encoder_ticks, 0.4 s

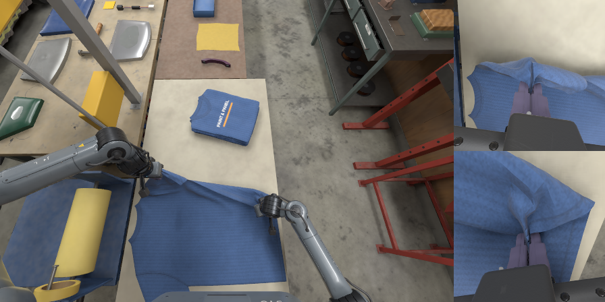R joints -16 17 -18 103 -52 -77 57, 260 -165 20, 0 0 -100, 30 -95 0, 6. L joints 68 57 -94 112 -73 -19 143, 381 284 187, 0 -1 -100, 1 -100 1, 5. Torso joints 614. Base. Head 0 69. Camera 216 0 901, 36 0 -93, 0 -100 0
1867,2237,1839,3219,1451,1170,2695,6,2822,2700,984,3325,1215,1832,3676,5,614,0,0,2048,2048,2831

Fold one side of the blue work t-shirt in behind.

1866,2156,1936,3231,1381,1103,2672,7,2818,2699,983,3330,1216,1826,3683,2,614,0,0,2048,2047,2831
